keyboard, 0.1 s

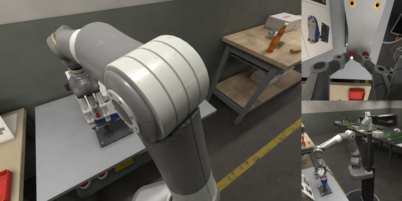R -251 473 426, 0 100 0, 50 0 -86, 7, tips 0 -17 175, 30 105 171, 0 14 177, -30 105 171. Base. Head -14 46. Camera 693, 0 72 70, 100 0 0

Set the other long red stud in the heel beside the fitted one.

> r1 x7 thumb 0 -2 1 middle 0 4 2
